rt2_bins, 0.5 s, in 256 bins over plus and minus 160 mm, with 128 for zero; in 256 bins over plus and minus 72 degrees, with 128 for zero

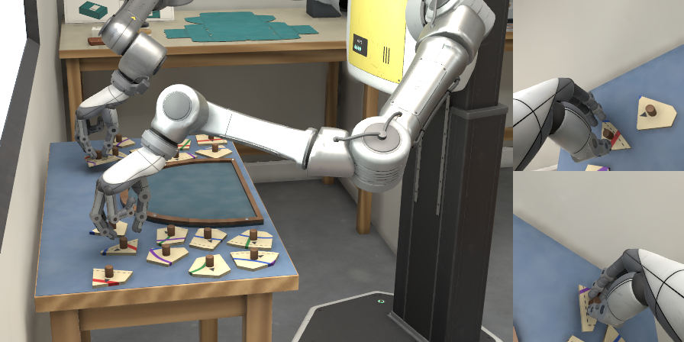R 718 -156 44, 0 0 -100, 94 -34 0, 6, tips 16 37 134, 25 60 136, 7 60 136, -11 44 66. L 786 241 46, 0 0 -100, -100 1 0, 29, tips 15 -28 135, 26 -74 135, 7 -74 135, -11 -43 71. Base. Camera 1172 1552 679, -41 -84 -36, -90 44 1

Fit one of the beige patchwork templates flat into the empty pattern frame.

0 73 157 146 128 129 159 255 128 128 128 128 128 128 128 128 128 128 129 127 128 128 128 128 128 128 183 128 128 128 128 128 128 128 128 128 128 128 128 128 128 128
